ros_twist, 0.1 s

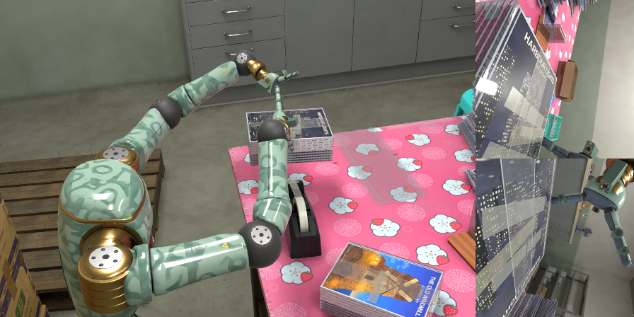R 471 248 252, 35 90 -27, -14 33 93, 83, tips 0 -75 76, 0 73 80. L 513 332 252, 61 -72 -35, 18 -30 94, 83, tips 0 73 79, 0 -75 77. Camera 240 -869 873, 8 84 -54, 99 -14 -7

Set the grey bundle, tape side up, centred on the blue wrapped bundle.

right_twist: {linear: {x: 0.042, y: -0.195, z: 0.028}, angular: {x: -0.01, y: 0.01, z: -0.06}}
right_gripper: {position: 0.083}
right_thumb: {thumb_x: 0.000, thumb_y: 0.000, thumb_z: 0.000}
right_index: {index_x: 0.000, index_y: 0.000, index_z: 0.000}
left_twist: {linear: {x: 0.047, y: -0.197, z: 0.031}, angular: {x: 0.02, y: -0.01, z: -0.06}}
left_gripper: {position: 0.083}
left_thumb: {thumb_x: 0.000, thumb_y: 0.000, thumb_z: 0.000}
left_index: {index_x: 0.000, index_y: 0.000, index_z: 0.000}
